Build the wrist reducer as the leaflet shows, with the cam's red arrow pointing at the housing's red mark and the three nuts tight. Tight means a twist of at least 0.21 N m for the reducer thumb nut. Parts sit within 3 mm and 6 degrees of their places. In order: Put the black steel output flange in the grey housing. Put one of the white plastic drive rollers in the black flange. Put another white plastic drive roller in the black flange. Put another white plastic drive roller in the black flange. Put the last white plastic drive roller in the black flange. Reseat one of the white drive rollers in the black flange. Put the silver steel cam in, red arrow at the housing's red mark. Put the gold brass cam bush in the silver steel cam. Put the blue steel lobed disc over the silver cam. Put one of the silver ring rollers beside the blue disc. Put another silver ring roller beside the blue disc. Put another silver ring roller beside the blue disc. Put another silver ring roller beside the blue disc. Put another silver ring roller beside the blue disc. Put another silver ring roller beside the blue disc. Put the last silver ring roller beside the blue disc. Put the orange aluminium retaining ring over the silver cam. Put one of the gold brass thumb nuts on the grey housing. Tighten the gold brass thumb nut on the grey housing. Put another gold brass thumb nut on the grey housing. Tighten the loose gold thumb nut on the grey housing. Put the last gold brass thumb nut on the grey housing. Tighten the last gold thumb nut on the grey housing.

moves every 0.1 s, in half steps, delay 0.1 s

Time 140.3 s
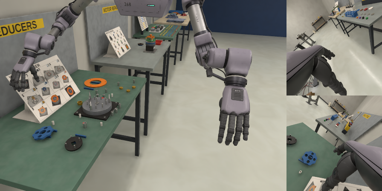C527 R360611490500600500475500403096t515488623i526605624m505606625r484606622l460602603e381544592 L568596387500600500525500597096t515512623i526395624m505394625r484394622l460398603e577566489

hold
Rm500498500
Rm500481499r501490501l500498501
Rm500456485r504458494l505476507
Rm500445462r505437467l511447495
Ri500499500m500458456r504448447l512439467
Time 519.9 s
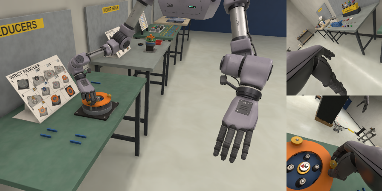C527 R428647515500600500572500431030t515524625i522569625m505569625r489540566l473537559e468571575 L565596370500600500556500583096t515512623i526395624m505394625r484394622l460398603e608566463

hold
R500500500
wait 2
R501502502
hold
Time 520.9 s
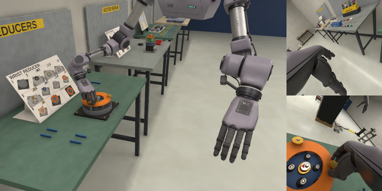C527 R428647516500600500572500430030t515524625i522569625m505569625r489540566l473537559e468571575 L565596370500600500556500583096t515512623i526395624m505394625r484394622l460398603e608566463

R500502500500502500500t500506500i500496500m500495500
R500502500500506500500
R502500500500512500500t500502500i500496500m500495500
R502500500500526500500t500500499i500496500m500501500
R500500500500546500500t501504499i500501500m500499499
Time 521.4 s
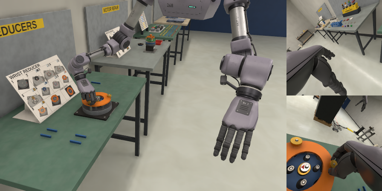C527 R428647515500600500566500425023t515528625i522565625m505565626r489540566l473537559e469572578 L565596370500600500556500583096t515512623i526395624m505394625r484394622l460398603e608566463

R500500500500574500500t501509498i500500499m500497499r500500498l500500499
R500502500500596502500t501510498i500498499m500495498r500500497l500500497
R502502500500608502500i500496499
R502500499500608502500t501507498i500495499m500495498r500500497
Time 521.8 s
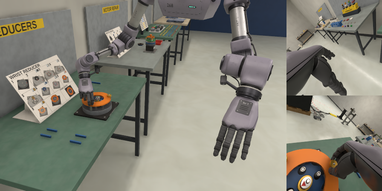C527 R428648516500600501512501401021t515530624i522566625m505566625r489540564l473537557e481575592 L565596370500600500556500583096t515512623i526395624m505394625r484394622l460398603e608566463

R500500498500608502500r500500497l500500498
R500500498500606502500l500500498
R500500498500604502500r500500497l500500498
R500500498501604502500l500501498
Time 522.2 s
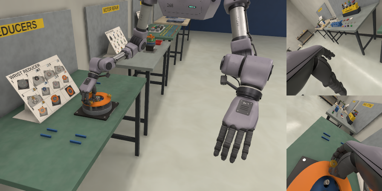C527 R428648515502600500437501422021t515530624i522566625m505566625r489540561l473537555e499580589 L565596370500600500556500583096t515512623i526395624m505394625r484394622l460398603e608566463

R500500498501608502500r500501497l500501498
R499500498501608502500
R498500500503610503500r500501498l500501498
R498500500504610501500
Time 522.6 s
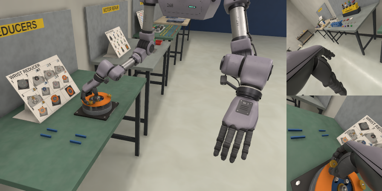C527 R428648515501600499400501492021t515530624i522566625m505565625r488541558l473538553e507582573 L565596370500600500556500583096t515512623i526395624m505394625r484394622l460398603e608566463

R498500500504610501500
R498500500504610501500r500501499l500501499
R500500500502610500500
R500498500502612499500
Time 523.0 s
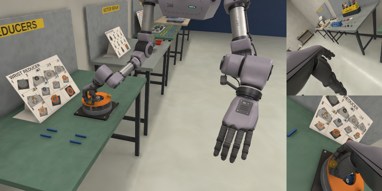C527 R428648515500600499426501568021t514529624i522565625m505565625r488542556l472540551e499578554 L565596370500600500556500583096t515512623i526395624m505394625r484394622l460398603e608566463

R498498501503612497500
R498498501503610497500
R500498502502594499500
R500498502502570499500
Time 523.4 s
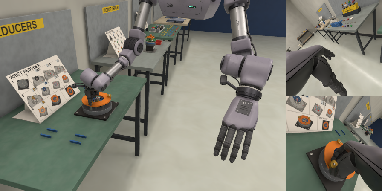C527 R427648515499600499499501600021t514529624i522565625m505565625r488542556l472540551e483569539 L565596370500600500556500583096t515512623i526395624m505394625r484394622l460398603e608566463

R500498502503542497500
R500498500503516497500
R500498500500504498500
Rt502506499i500498500m500497500r500501500
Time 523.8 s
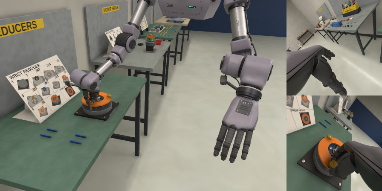C527 R427648515500600500524500597021t514529624i522565625m505565625r488542556l472540551e478565536 L565596370500600500556500583096t515512623i526395624m505394625r484394622l460398603e608566463

Rr500500501l500500501
Rm500497499l500500502
Rt502506499r500499502
Rt501504499i500498499m500498499r500500501
R500498500500498500500t500501500i500499500m500500501r500500499l500500499
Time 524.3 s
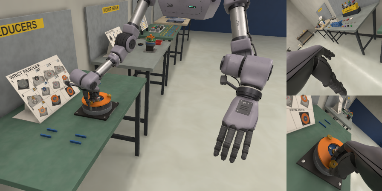C527 R427648515500600500525500597021t514529624i522565625m505565625r488542558l472540552e478565536 L565596370500600500556500583096t515512623i526395624m505394625r484394622l460398603e608566463

R500498500500490500500t500499500i500501500m500501500
R500500500500474500500i500501500m500501500
R500500500500454500500t500499500i500502500m500501500
R502502500500426500500t500499500m500501500
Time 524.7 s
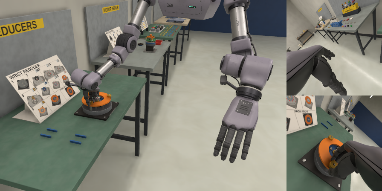C527 R427647515500600500511500599024t514527624i522566625m505567626r488542556l472540551e482569539 L565596370500600500556500583096t515512623i526395624m505394625r484394622l460398603e608566463

R502502499500408500500t500497500i500503500m500503500
R504502499500400500500i500502500
R502500500500400502500r500500501
R502500500500398502500r500499505l500499504
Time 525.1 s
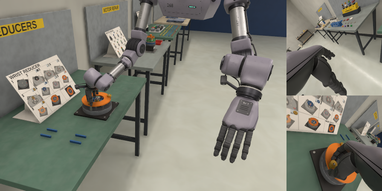C527 R427648515501600500446500584030t514525625i522569625m505569626r488542556l472540551e497578552 L565596370500600500556500583096t515512623i526395624m505394625r484394622l460398603e608566463

R502502500500398502500l501498505
R500502500498398501500t501500500r500499506l501498506
R500500502498400500500r500499505l500499504
R501500502498400500500r500499504l500500503
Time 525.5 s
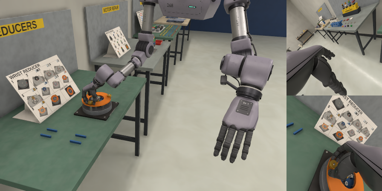C527 R428648515501600501403501524030t515524624i522569625m505570626r489541562l473538557e506582569 L565596370500600500556500583096t515512623i526395624m505394625r484394622l460398603e608566463

R502500500498396501500
R502500500498400501500r500500501l500500501
R500498500498400500500
R498498501496398499500
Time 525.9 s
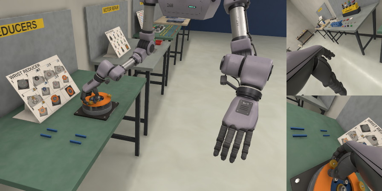C527 R428648515500600502414501450030t515524624i522569625m505570626r489540566l473538559e503581585 L565596370500600500556500583096t515512623i526395624m505394625r484394622l460398603e608566463

R498498501496400499500
R500498502499400498500
R498498500499398498500
R498498500499398498500
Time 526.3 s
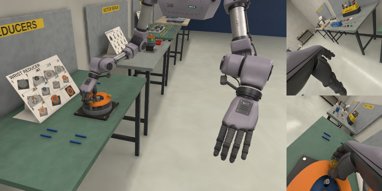C527 R428648516499600501463501407030t515524624i522569625m505570626r489540566l473538559e492578592 L565596370500600500556500583096t515512623i526395624m505394625r484394622l460398603e608566463

R498498500499398498500
R498498500499398496500
R498496500499406496500
R499496498499422496500
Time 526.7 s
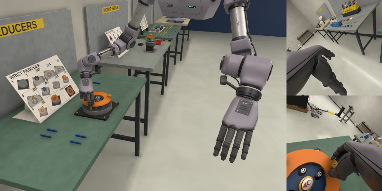C527 R428648516499600501545501411030t515525624i523570625m505570626r489540566l473538559e472573582 L565596370500600500556500583096t515512623i526395624m505394625r484394622l460398603e608566463

R500498500499448496500
R500498500500474498500
hold
hold
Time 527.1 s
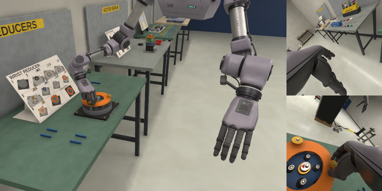C527 R428647516500600500572500430030t515525624i522569625m505570626r489540566l473538559e468571575 L565596370500600500556500583096t515512623i526395624m505394625r484394622l460398603e608566463

hold
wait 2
R500500498
hold
hold
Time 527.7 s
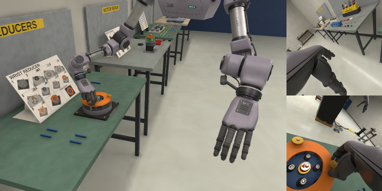C527 R428647515500600500571500430030t515525624i522569625m505570626r489540566l473538559e468571575 L565596370500600500556500583096t515512623i526395624m505394625r484394622l460398603e608566463

hold
Rt500503500i500497500m500496500
R500502500500502500500t500505500i500495500m500494500
R500502500500506500500t500505500m500494500
R500500500500510500500t500505500i500495500m500494500
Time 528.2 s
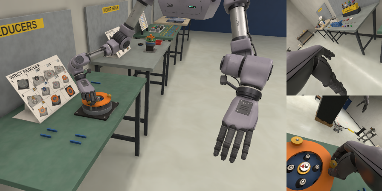C527 R428648515500600500570500429023t515528625i522565625m505565626r489540566l473538559e468572575 L565596370500600500556500583096t515512623i526395624m505394625r484394622l460398603e608566463

R500500500500526500500t500499500i500495500m500499499
R500500500500546500500t500502499i500499499m500497498
R500502502500574500500t501508498i500498499m500496498r500500499l500500499
R500502502500598500500t501511497i500497499m500494498r500500497l500500497
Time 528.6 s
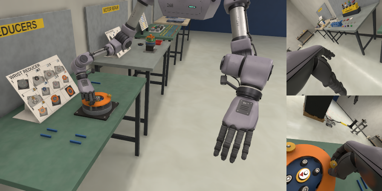C527 R428648515500600501550500413022t515527625i522564625m505564626r489540566l473538559e471573581 L565596370500600500556500583096t515512623i526395624m505394625r484394622l460398603e608566463

R500500500500608502500
R500500500500612502500r500500497
R500500500500608502500t500508498i500495499r500500497l500500498
R500500498500606502500l500500498
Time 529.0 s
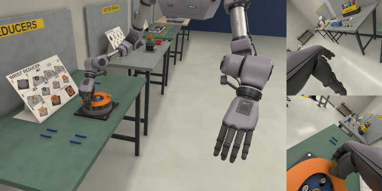C527 R428648515501600501471501404021t515529624i522565626m505565626r489540562l473538556e486577593 L565596370500600500556500583096t515512623i526395624m505394625r484394622l460398603e608566463

R500500498501604502500r500500497l500500498
R500500498501604502500r500501497l500501498
R500500498501608502500
R500500500501610502500t501508498i500496499r500501498l500501498
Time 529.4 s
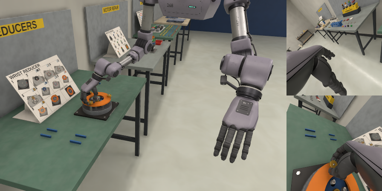C527 R428648515502600500412501452021t514529624i522564626m505565626r488541558l473538554e502581585 L565596370500600500556500583096t515512623i526395624m505394625r484394622l460398603e608566463

R500500500503612503500
R500500498503612503500
R500500498502610500500r500501499l500501498
R498500500502610500500
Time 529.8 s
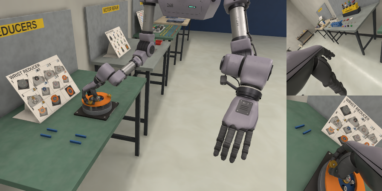C527 R428648515500600499409501542021t515529624i522564625m505565626r488541557l472539552e504581564 L565596370500600500556500583096t515512623i526395624m505394625r484394622l460398603e608566463

R500500500502612499500
R500500500502610499500
R500498500502610499500
R500498498502610499500
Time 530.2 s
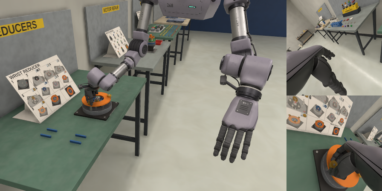C527 R427648515499600499459501591021t514528624i522564625m505564626r488542556l472540551e495576549 L565596370500600500556500583096t515512623i526395624m505394625r484394622l460398603e608566463

R500498498503596497500
R500498498501572496500t503509498r500501499
R500498498500544498500
hold
